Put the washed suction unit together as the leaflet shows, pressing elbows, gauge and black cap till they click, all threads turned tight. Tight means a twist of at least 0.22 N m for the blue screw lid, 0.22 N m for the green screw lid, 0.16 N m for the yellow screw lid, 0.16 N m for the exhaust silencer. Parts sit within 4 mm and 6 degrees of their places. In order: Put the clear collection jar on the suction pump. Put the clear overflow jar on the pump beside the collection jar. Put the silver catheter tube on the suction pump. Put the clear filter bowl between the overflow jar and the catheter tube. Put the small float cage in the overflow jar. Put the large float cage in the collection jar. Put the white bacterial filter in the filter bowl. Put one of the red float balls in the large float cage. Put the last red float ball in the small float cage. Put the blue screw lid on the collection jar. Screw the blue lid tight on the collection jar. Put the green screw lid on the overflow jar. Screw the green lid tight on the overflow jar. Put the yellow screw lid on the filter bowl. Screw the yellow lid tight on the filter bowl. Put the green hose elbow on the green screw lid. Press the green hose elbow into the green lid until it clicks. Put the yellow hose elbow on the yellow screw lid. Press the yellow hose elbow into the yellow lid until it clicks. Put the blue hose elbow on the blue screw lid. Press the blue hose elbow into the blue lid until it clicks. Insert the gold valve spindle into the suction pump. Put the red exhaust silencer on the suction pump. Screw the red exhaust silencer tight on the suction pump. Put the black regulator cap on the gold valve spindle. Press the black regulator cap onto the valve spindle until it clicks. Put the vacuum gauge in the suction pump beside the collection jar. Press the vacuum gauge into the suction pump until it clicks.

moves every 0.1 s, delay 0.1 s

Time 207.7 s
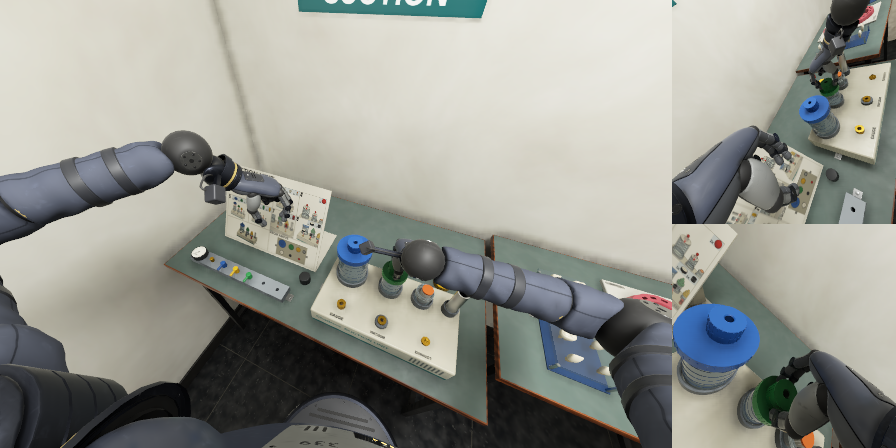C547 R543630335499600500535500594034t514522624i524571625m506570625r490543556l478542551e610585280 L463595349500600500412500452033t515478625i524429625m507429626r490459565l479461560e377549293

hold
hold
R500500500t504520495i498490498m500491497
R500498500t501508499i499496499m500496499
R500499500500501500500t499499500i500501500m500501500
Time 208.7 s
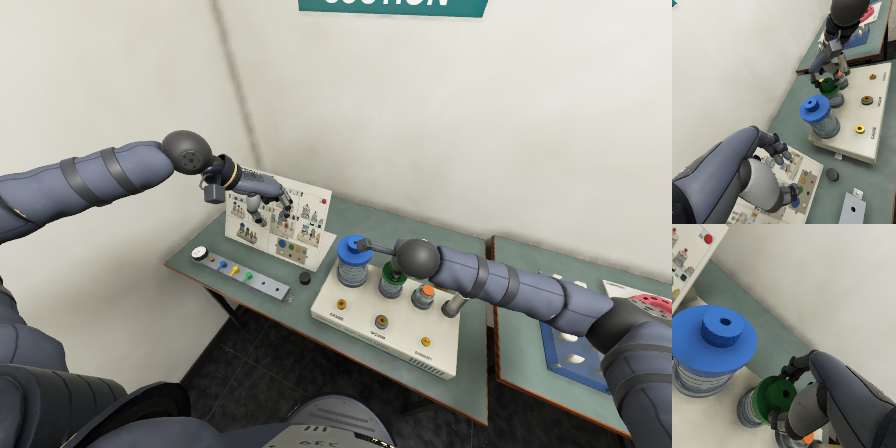C547 R543629334500600500528500596041t514518624i524575625m506574625r490543556l478542551e611584278 L463595349500600500412500452033t515478625i524429625m507429626r490459565l479461560e377549293

R501499500500449501500t501497500m500504500r500499504l501498506
R500499500500451501500r500498505l501499504e522471487
R500500500500455501500l500500502
R501499501500460501500r500498503l500500502
R501499501500462501500r500500502
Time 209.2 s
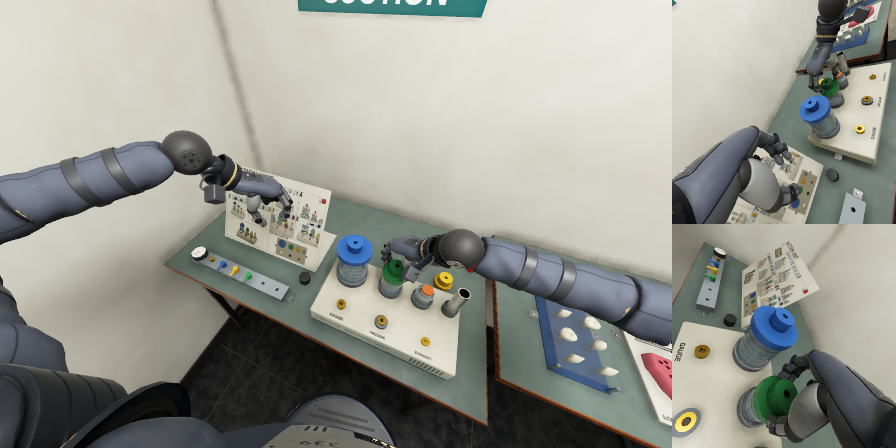C547 R543629334501600499442501581051t515514624i524580625m506580625r490541563l478540556e623571271 L463595349500600500412500452033t515478625i524429625m507429626r490459565l479461560e377549293

R501499501500463501500r500500502
R500500501500463500500l500500502
R499500500500462501500e489499515
R499500499500456501500
R500500500501451500500l501500501
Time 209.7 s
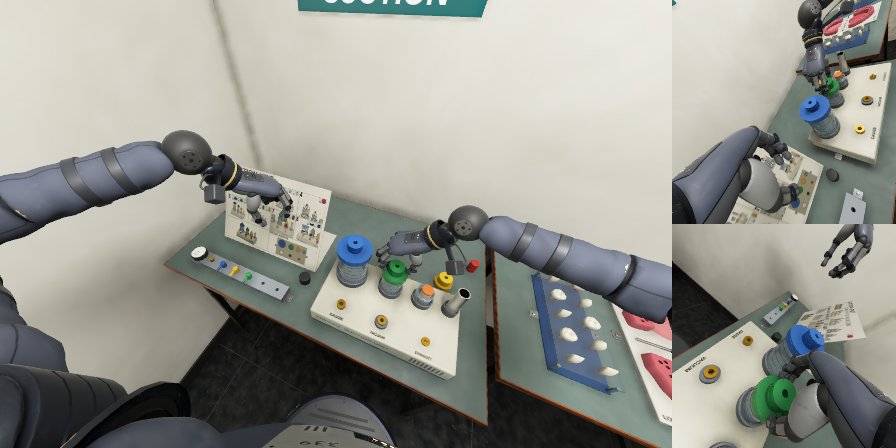C547 R543629334500600499403501525051t515514624i524580625m506580625r490540566l478539559e621567275 L463595349500600500412500452033t515478625i524429625m507429626r490459565l479461560e377549293

R499500500500448500500e469505530
R499500500500446500500
R500500500500445500500
R500500500500445500500e458495531
R500500500500445499500
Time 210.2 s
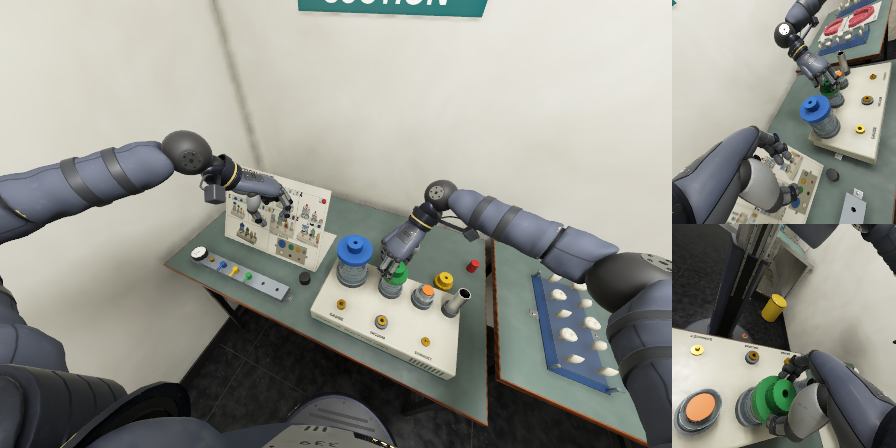C547 R543629334499600500424499435051t515514624i524580625m506580625r490540566l479539560e604570291 L463595349500600500412500452033t515478625i524429625m507429626r490459565l479461560e377549293

R500500500501446499500
R500500500501452499500e469489517
R501500500500460499500e475483514
R501500500500475499500
R501500500500490499500
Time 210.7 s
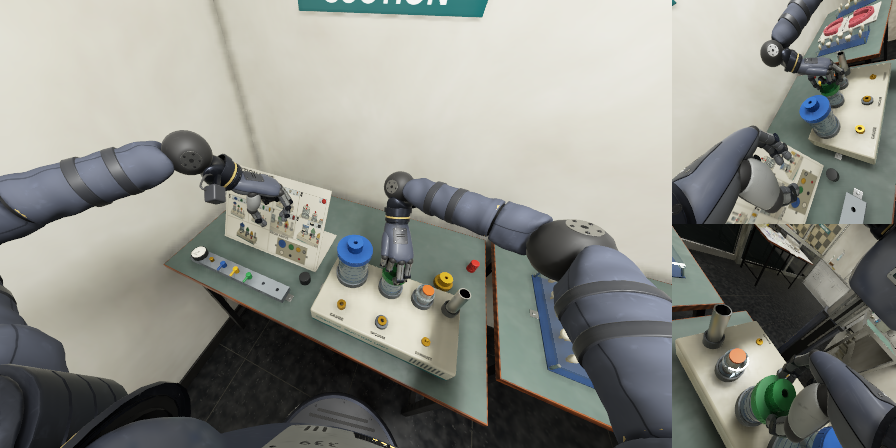C547 R543629334499600499505499400051t515514624i524580625m506580625r490540566l479539560e587564302 L463595349500600500412500453033t515478625i524429625m507429626r490459565l479461560e377549293

hold
hold
Rt500503500i500498500m500498500
R499500500501500500500t500505500i500495500m500495500
Rt500505500
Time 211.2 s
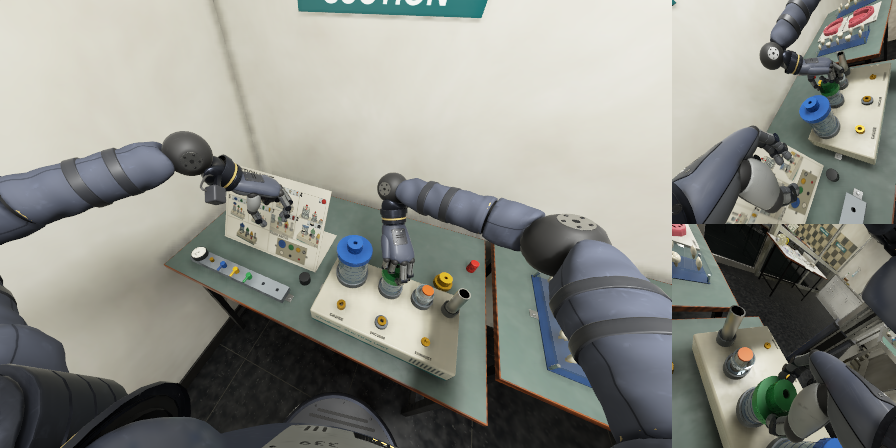C547 R543629334500600499514499401051t515514624i524580625m506580625r490540566l479539560e585563302 L463596349500600500412500453033t515478625i524429625m507429626r490459565l479461560e377549293

Rt500504500i500495500m500495500
Rt500504500i500495500m500495500
Rt500504500i500495500m500495500
Rt500504500i500501500m500495500
R500502500t499500500i500499500m501500500
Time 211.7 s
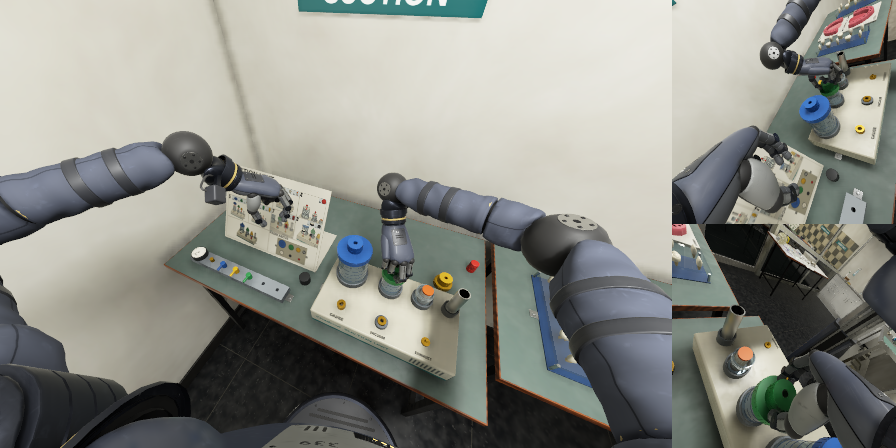C547 R543629335500600500514500401037t515520625i524572626m506572625r490540566l479539560e585563302 L463596349500600500412500452033t515478625i524429625m507429626r490459565l479461560e377549293

R500505500t501513497i499493498m500495498r500500499l500500499
R500507500t502526493i498485497m500488496r500500497l500500497
R500509500t503534488i498482495m499484494
R500512500t504536487i498480495m499483494r500500497l501500497
R501515500t504540484i498479494m499482493r500500497l501501498
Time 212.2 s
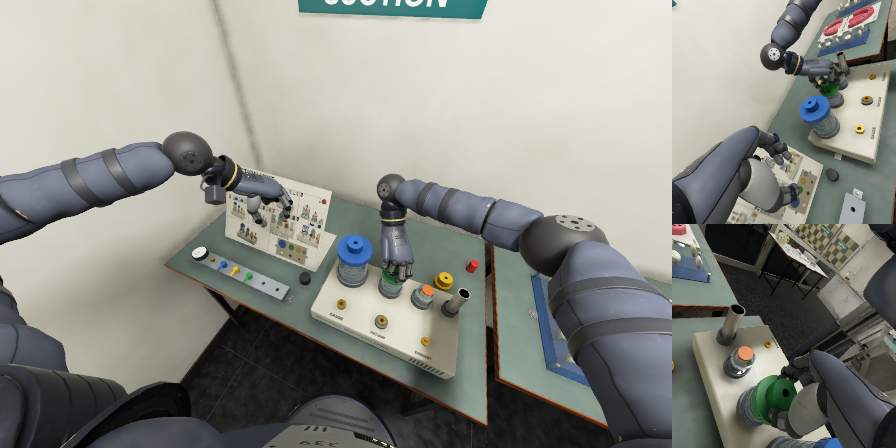C547 R543630335500600500514500401034t515522624i524572625m506570625r490540564l479540557e585564303 L463595349500600500412500452033t515478625i524429625m507429626r490459565l479461560e377549293

R501517500l501501498
R501519500m500483493r500500497l500500498
Rl500500498
R501520500499501501500r500501497l500500498
R501520500499512501500
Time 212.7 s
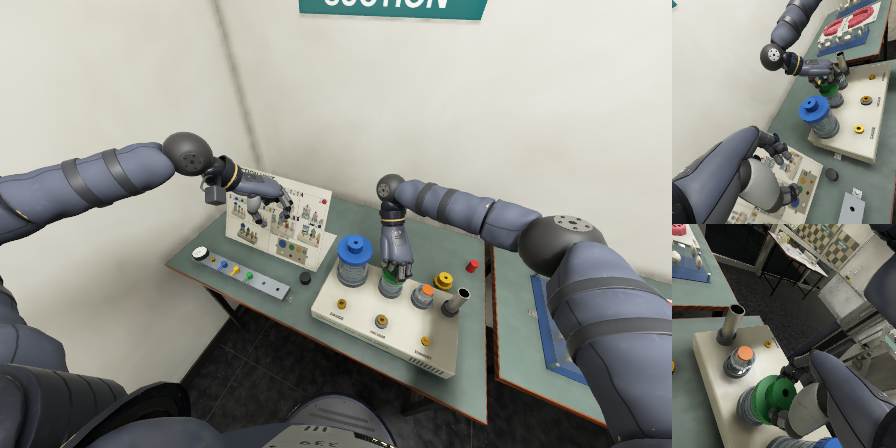C547 R543630336501600501513501401033t515522624i524571625m506569624r490540559l479540554e585564304 L463596350500600500412500453033t515478625i524429625m507429626r490459565l479461560e378549294

R501520500499526501500r500501498l500501498
R501520500500538501500
R501521500500544501500
R501521500499547501500r500501499l500501499
R501521500499548501500
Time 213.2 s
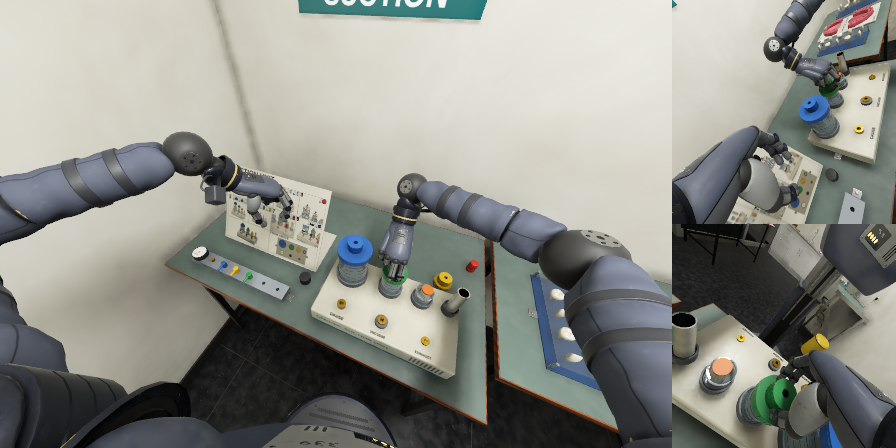C547 R543630336501600501456501410033t515522624i525571624m506569624r490541557l478541551e593568300 L463595350500600500412500453033t515478625i524429625m507429626r490459565l479461560e377549294

R501521500500548501500
R501521499500548501500r499501499
R501521499499549501500
R501521500499548501500
R501522500499548501500
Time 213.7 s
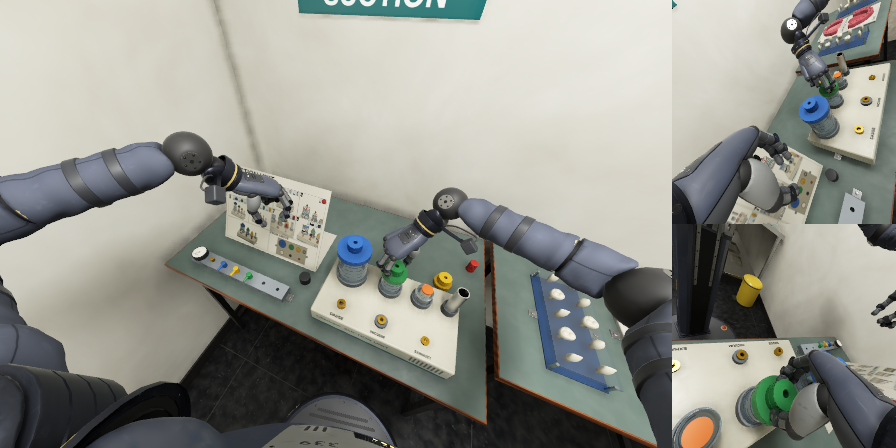C547 R543630336501600501403501477033t513522624i525570624m506569624r490542556l478542551e611572286 L463595350500600500412500453033t515478625i524429625m507429626r490459565l479461560e377549294

R501522499499548501500
R501523499499548501500
R501523499498547501500
R501524499498547501500
R501524499499547501500
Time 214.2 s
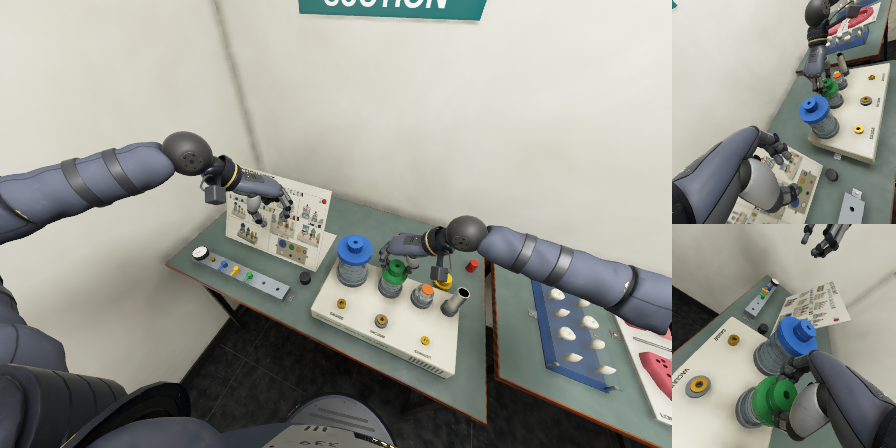C547 R543631336501600501420501560033t511521624i525569624m506569624r490542556l478542551e623570274 L463595350500600500412500452033t515478625i524429625m507429626r490459565l479461560e377549294

R501524499499548501500
R501524499499549501500
R502524499499549501500
R502523500500548501500
R503523500499547500500
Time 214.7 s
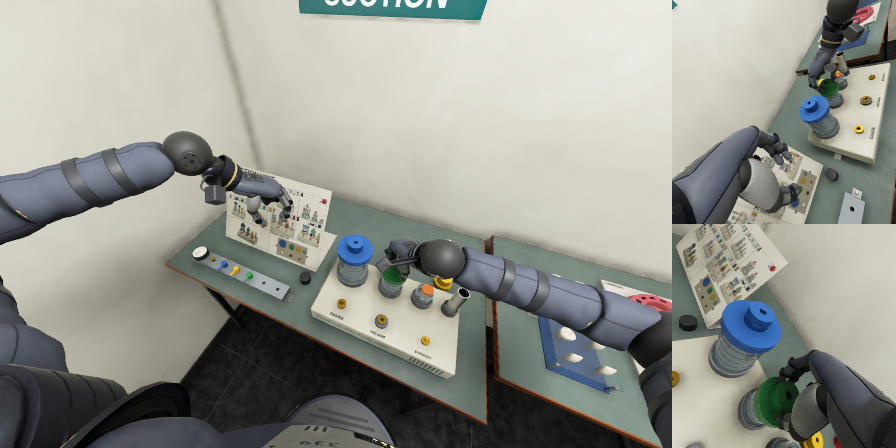C547 R543631336500600501495499600030t502523622i525567624m506571624r490542556l478542551e618582274 L463595350500600500412500452033t515478625i524429625m507429626r490459565l479461560e378549294

R504523499498543500500t517538487r500501500
R504523498498532500500
R504524497498517500500
hold
hold
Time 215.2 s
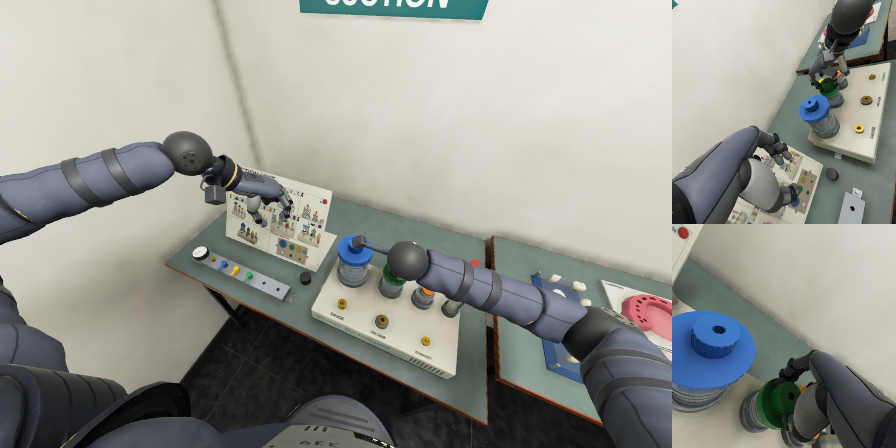C547 R543631336500600503546497589028t495525620i525564623m507571623r490543556l478542551e606592280 L463595349500600500412500453033t515478625i524429625m507429626r490459565l479461560e378549294

hold
hold
hold
R505511496t518530492i497490497m499485496
R505501496t507512499i499496499m499494499
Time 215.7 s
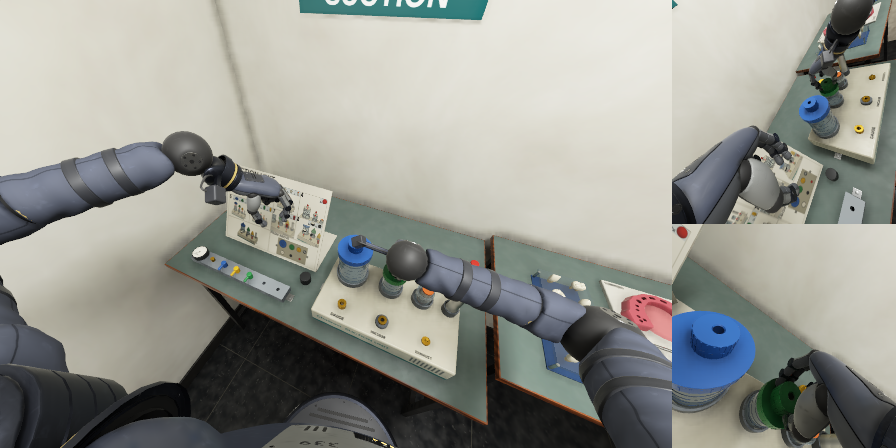C547 R543631336500600503547498588028t496525620i525565623m507571623r490543556l478542551e605592280 L463595350500600500412500453033t515478625i524429625m507429626r490459565l479461560e378549294

R503499498t497500499i500499500m500500499
Rt496499499i500500499m500502500
Rt497498499i500502500m500503500
Rt499497499i500503500m500504500
R501501500t508489502i500512502m500509501r500499502l500500502
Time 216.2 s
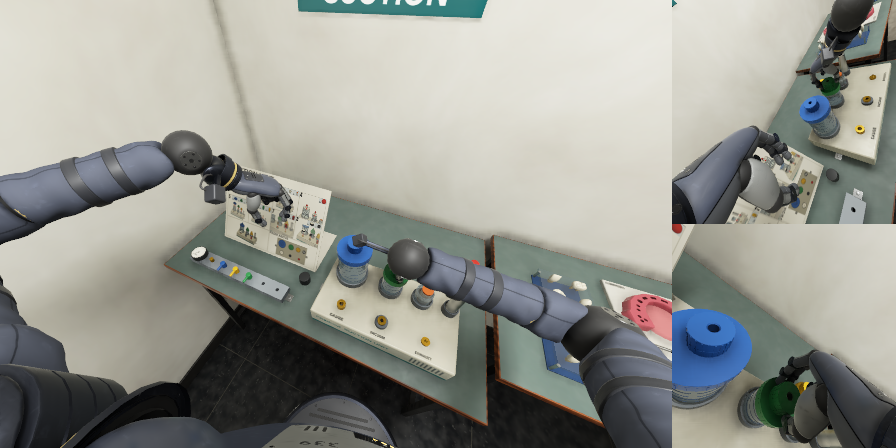C547 R543630335500600500548500588034t495522621i525568623m507574624r490543556l478542551e605592279 L463595349500600500412500452033t515478625i524429625m507429626r490459565l479461560e377549293

Rt514491503i499514502r500498506l501498505
Rt515495503i498515501m499504501r500499504l501496505
Rt511499502i498509501m499499501r500497504l501498505
Rt506501501i499503500r500498504l500500503
Rt504501501i500496500l500501503
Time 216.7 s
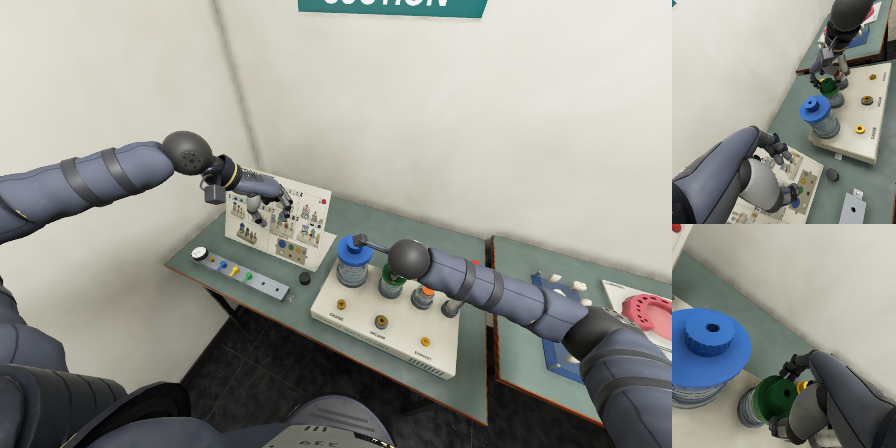C547 R543630334500600500548500588055t512513624i523585626m507581625r490540562l479539557e605592279 L463595349500600500412500452033t515478625i524429625m507429626r490459565l479461560e377549293

Rl500500502
R500501500r500500502
Rr500501501
Ri500499500r500501501
hold
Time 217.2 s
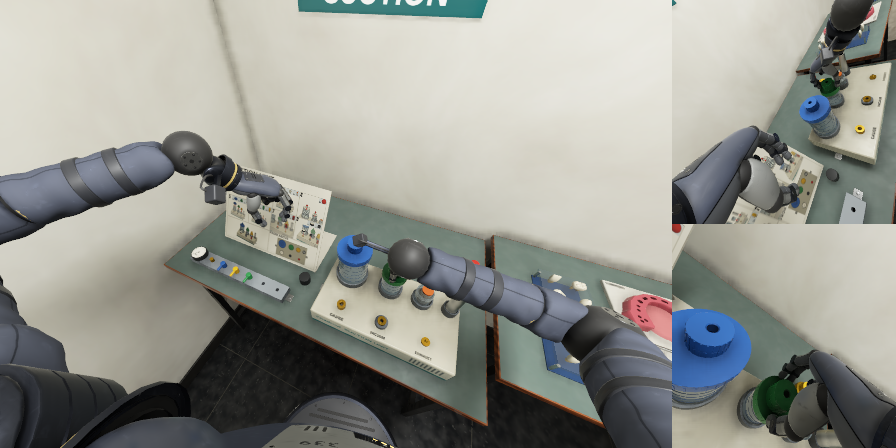C547 R543630334500600500548500588052t515514625i524581625m506580625r490540565l478539559e605592279 L463595349500600500412500452033t515478625i524429625m507429626r490459565l479461560e377549293

Rl501500500
hold
R500500500
hold
hold
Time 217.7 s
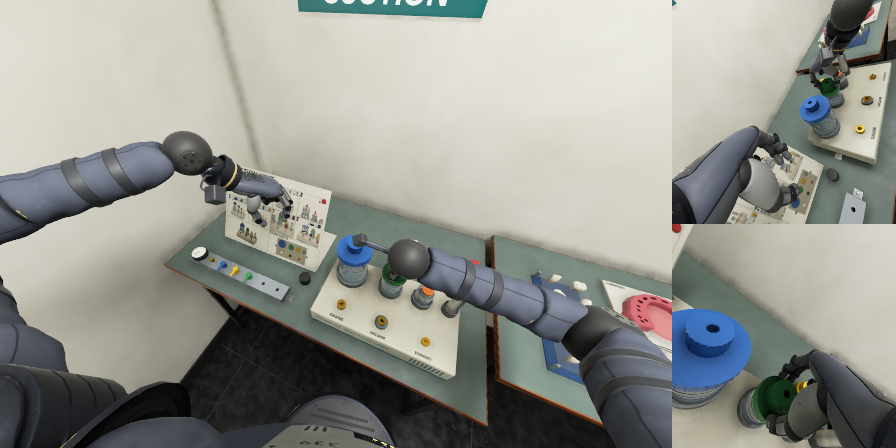C547 R543630334500600500548500588052t515514625i524580625m506580625r490540566l479539559e605592279 L463595349500600500412500452033t515478625i524429625m507429626r490459565l479461560e377549293

hold
hold
Rm500501500
hold
hold
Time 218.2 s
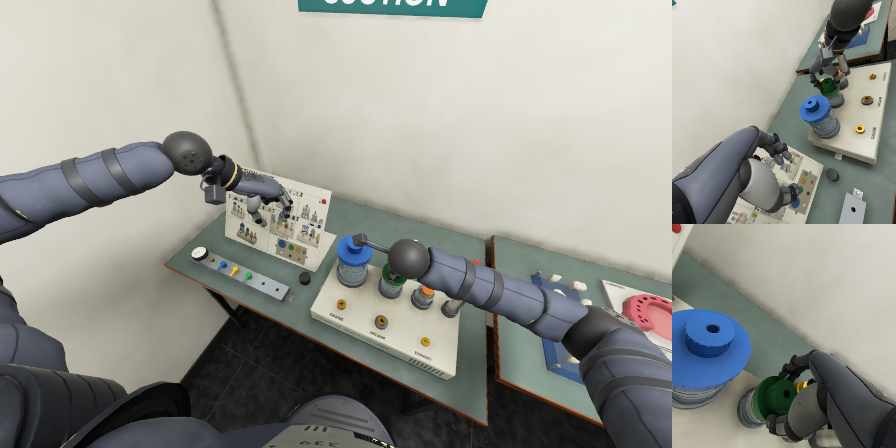C547 R543630334500600500548500588052t515514625i524580625m506580625r490540566l479539559e605592279 L463595349500600500412500452033t515478625i524429625m507429626r490459565l479461560e377549293

hold
hold
R500492500t500499500i500501500m500501500
R500483500
R500477500e501489508
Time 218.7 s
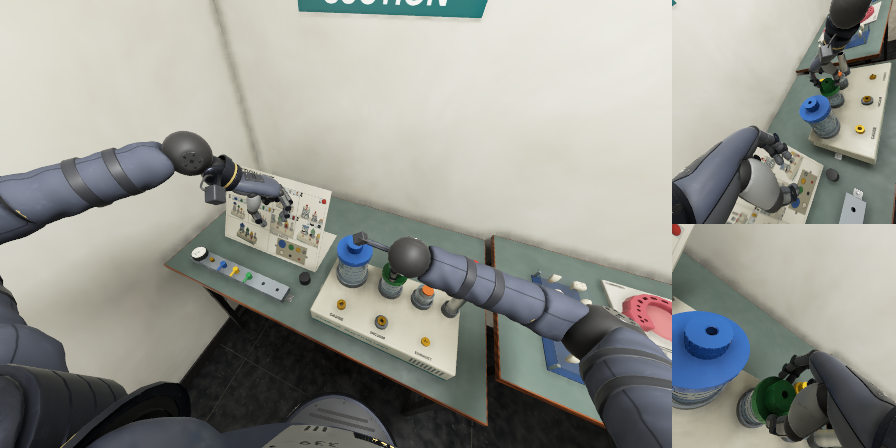C547 R543628334500600500548500588052t515513625i524581625m506581625r490540566l479539559e605592279 L463595349500600500412500452033t515478625i524429625m507429626r490459565l479461560e377549293

R501477500
R503480501500497500500
R508485502500494500500
R519496504500487500500
R529508506500480500500
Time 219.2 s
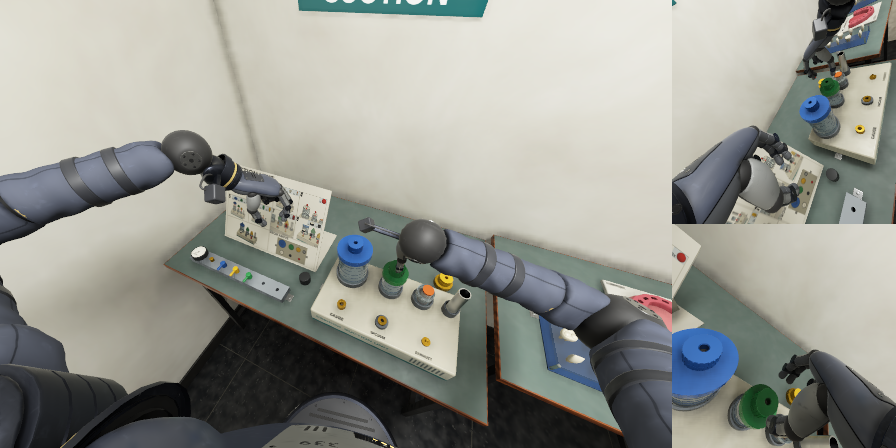C547 R546618335500600500542500591053t515513625i524581625m506581625r490540566l479539559e607586281 L463595349500600500412500452033t515478625i524429625m507429626r490459565l479461560e377549293

R537519508499472500500
R541525510500466500500
R541527510500463501500
R539527509500463501500e526481466
R535525508501466501500e517481479
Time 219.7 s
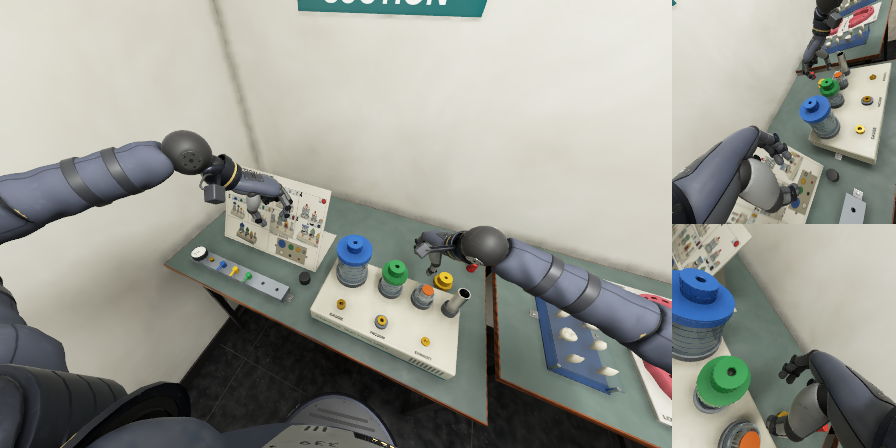C547 R565629340500600498485502599053t515513625i524581625m506581625r490540566l479539559e625579261 L463595349500600500412500452033t515478625i524429625m507429626r490459565l479461560e377549293

R532523508501470501500e510485489
R530522508501472501500
R529522508501473500500
R529523507501474500500
R528526507500473500500
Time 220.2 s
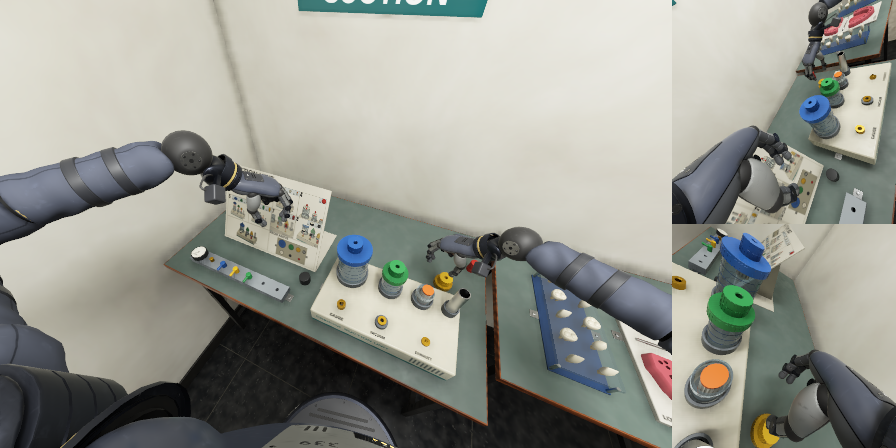C547 R582641344500600499436501577053t515513625i524581625m506581625r490540566l479539559e630574256 L463595349500600500412500452033t515478625i524429625m507429626r490459565l479461560e377549293

R528529508500471500500
R523528506501474500500
R515524504501481500500
R508516501500489500500
R503506500
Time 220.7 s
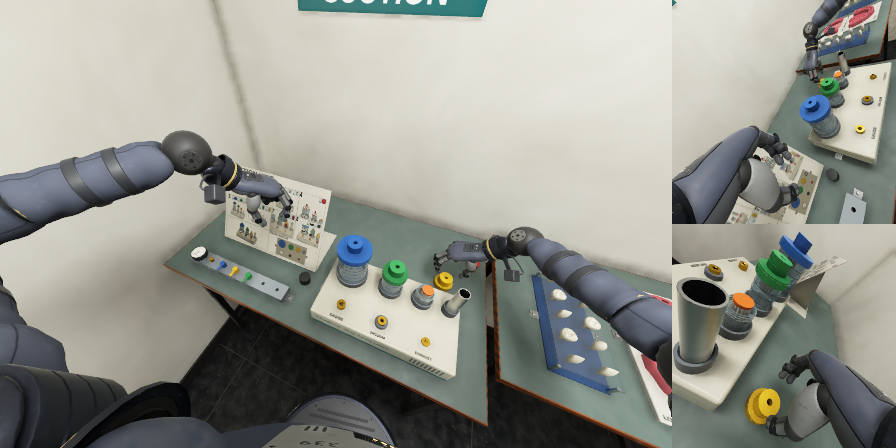C547 R594655346499600499410500543053t515513625i524581625m506581625r490540566l479539559e623582264 L463595349500600500412500452033t515478625i524429625m507429626r490459565l479461560e377549292

R501501500501499499500
hold
hold
hold
R500507500
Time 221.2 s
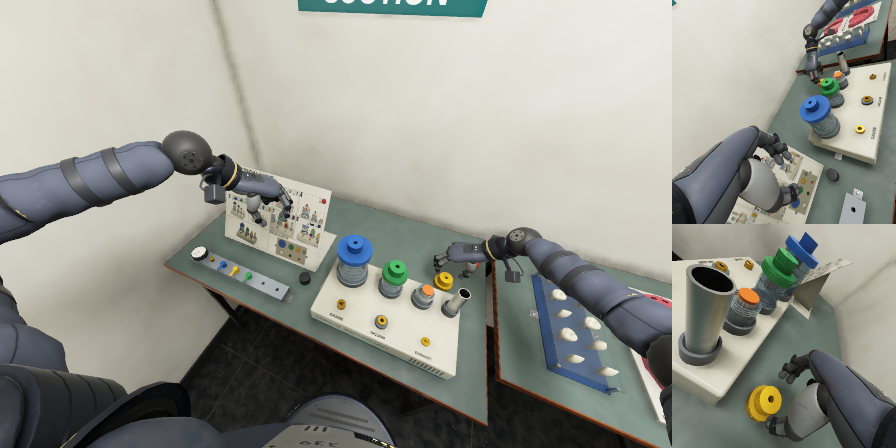C547 R594656347500600500409500542053t515513625i524581625m506581625r490540566l479539559e622583265 L463595349500600500412500452033t515478625i524429625m507429626r490459565l479461560e377549293

R500514500
R500518500
R500518500
R500517500
R499513500
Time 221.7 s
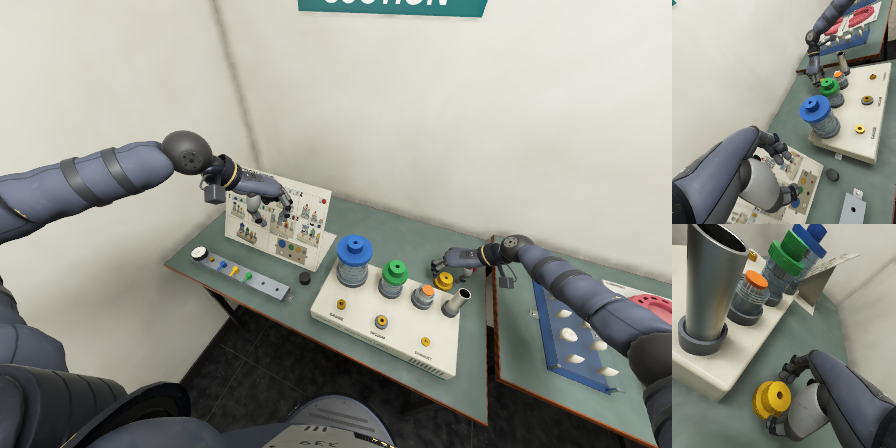C547 R594664346500600500409500542053t515513625i524581625m506581625r490540566l479539559e619587267 L463595349500600500412500452033t515478625i524429625m507429626r490459565l479461560e377549293

R500506500
hold
R500500500
hold
Rt500504500i500496500m500496500
Rt500505500i500495500m500495500
Ri500495500m500495500
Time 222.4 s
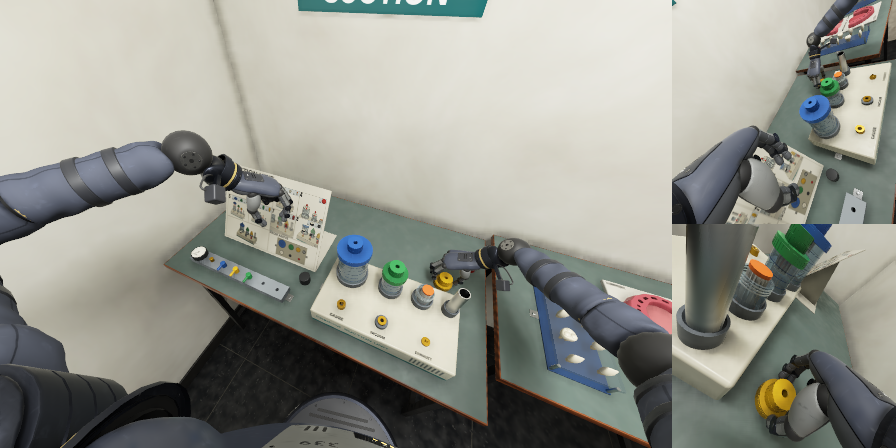C547 R594667347500600500409500542050t515515625i524579625m506579625r490540566l479539559e617588267 L463595349500600500412500452033t515478625i524429625m507429626r490459565l479461560e377549293

Rt500504500i500495500m500495500
Rt500504500i500495500m500495500
Rt500505500i500495500m500495500
Rt500505500i500495500m500495500
Rt500502500i500499500m500499500
Rt501509498i500496499m500497499r500500499l500500499
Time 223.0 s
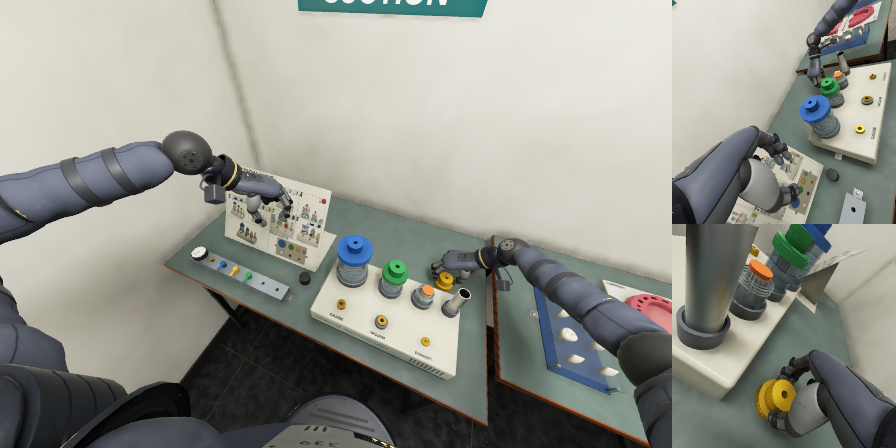C547 R594666347500600500409500542037t515520625i524572626m506572626r490540566l479539559e617588267 L463595349500600500412500452033t515478625i524429625m507429626r490459565l479461560e377549293

R500500500499500500500t502518496i499493498m500493497r500500497l500500497
R500499500t502522494i499490497m500490496
R500493500t502520495r500500497l501500497
R500486500t501521495i499489498m500490497r500500497l501501498e507490498
R499478500501496500500i498489498l501501498
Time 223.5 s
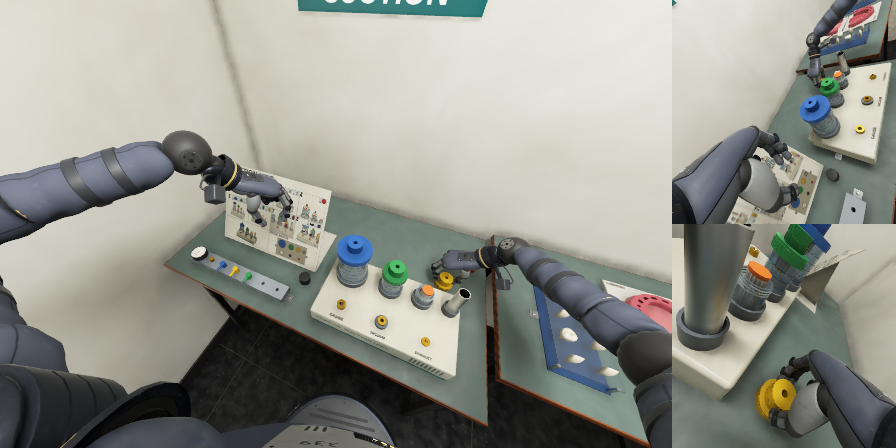C547 R594666346500600499409500542034t515522624i524571625m506571625r490540563l479539556e618588267 L463595349500600500412500452033t515478625i524429625m507429626r490459565l479461560e377549292

R499470499500492500500r500500497l500500498
R496462497500488500500
R494457495500485500500t502521495r500501497l500500498
R490456492500483500500
R486459488499482500500e506482503
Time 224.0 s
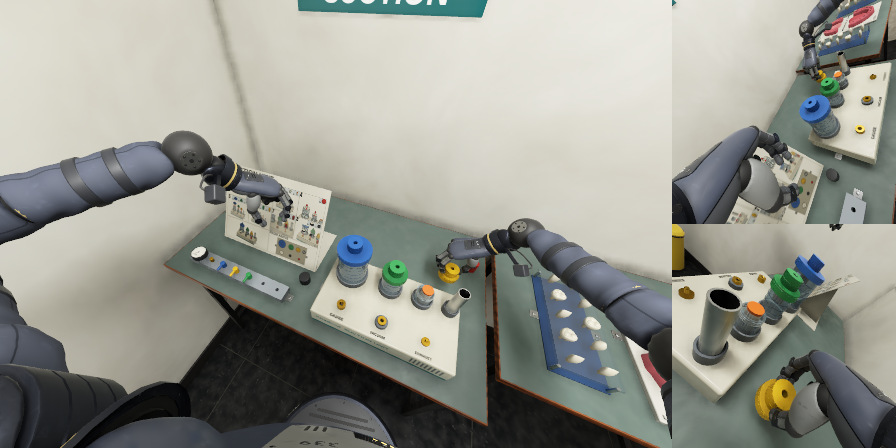C547 R593648345500600500403500526034t514522624i524571625m507571625r490540559l479540553e622580267 L463595349500600500412500452033t515478625i524429625m507429626r490459565l479461560e377549293

R481465485499482500500r500501499l500501499e505484502
R477471482499483500500e504488501
R474476480500483501500
R471481477500483501500r499501499l500501499
R468485475499484500500
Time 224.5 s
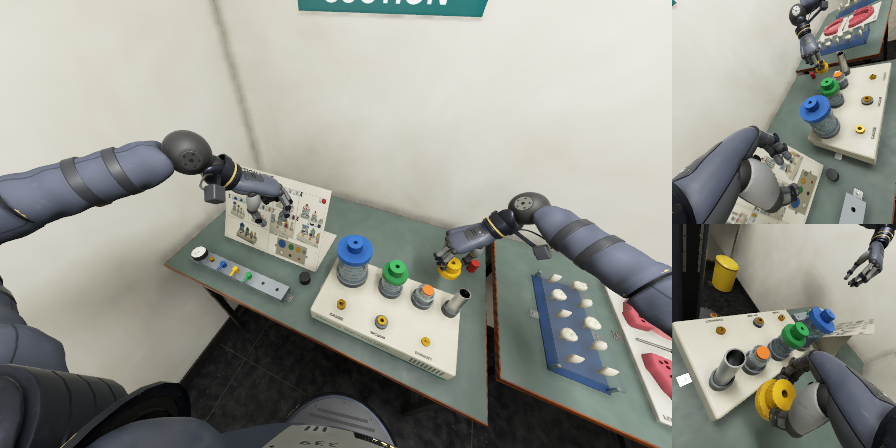C547 R582630337500600500400500493034t515522624i524571625m507571625r490542557l478541552e625573267 L463595349500600500412500452033t515478625i524429625m507429626r490459565l479461560e377549293

R467489474499484500500
R471497477500487501500
R478506482500490501500
R488512490499494500500
R495514497499497500500
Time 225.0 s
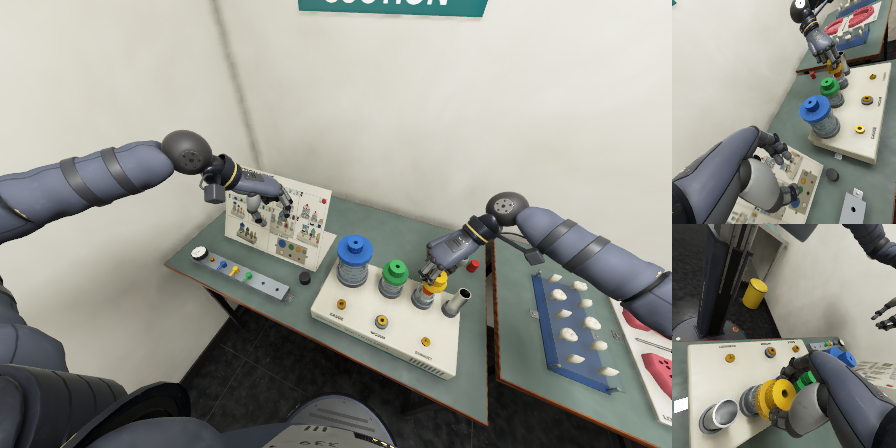C547 R567627325500600500405500468034t515522624i524571625m507571625r490542556l478542551e625573268 L463595349500600500412500453033t515478625i524429625m507429626r490459565l479461560e377549293

R499510500
R500504500
hold
hold
hold
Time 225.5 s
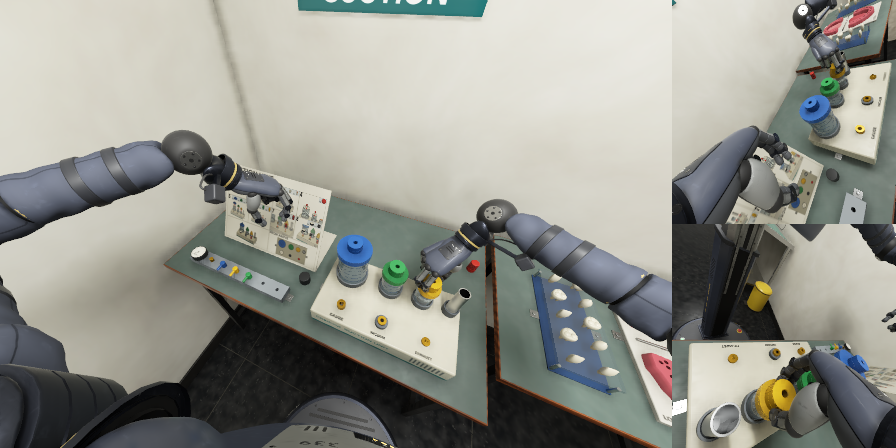C547 R565631324500600499406500465034t515522624i524571625m507571625r490542556l478542551e623575268 L463595349500600500412500453033t515478625i524429625m507429626r490459565l479461560e377549293

hold
R501501500
R501503500e501497500
R501505499t503521495r500501500
R501505500
R501506500
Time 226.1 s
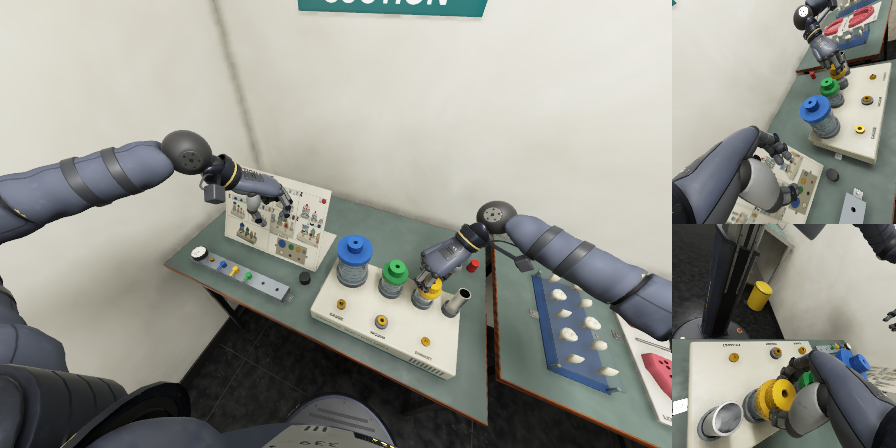C547 R566632324500600499406500465034t515522625i524571625m507571625r490543556l478542551e624575268 L463595349500600500412500452033t515478625i524429625m507429626r490459565l479461560e377549293

R500505500
R500505500
R500505500
R500505500
R500505500
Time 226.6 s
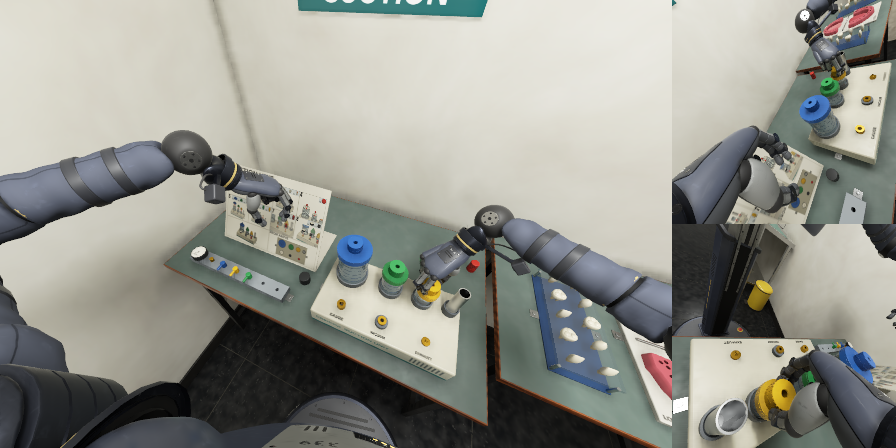C547 R566635324500600499406500465034t515522625i524571625m506571625r490543556l478542551e623576268 L463595349500600500412500452033t515478625i524429625m507429626r490459565l479461560e377549293

R500506499
R500500500
hold
hold
hold
